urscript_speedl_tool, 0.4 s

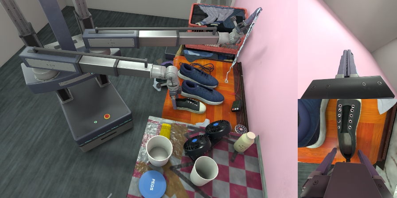R 159 880 642, 20 98 -5, -25 0 -97, 70. L 521 432 858, 4 -91 -41, -91 14 -39, 1. Camera 912, -1 80 61, 100 1 0

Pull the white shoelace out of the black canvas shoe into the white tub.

speedl(in_tool([0.015, -0.001, -0.062, 0.00, 0.00, 0.00]), a=5) # right
rq_move(32) # right
speedl(in_tool([0.025, -0.009, 0.058, 0.00, 0.00, 0.00]), a=5) # left
rq_move(254) # left
